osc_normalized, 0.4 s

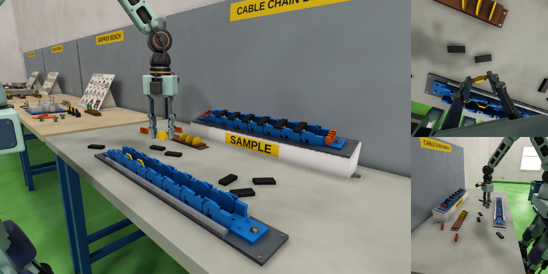R 469 -44 94, 1 0 -100, 58 -82 0, 45. Base. Camera 39 -666 282, 69 68 -26, 70 -71 2

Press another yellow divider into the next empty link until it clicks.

[-0.426, -0.432, 0.020, -0.012, -0.001, -0.571, 0.49, 0.000, 0.000, 0.000]
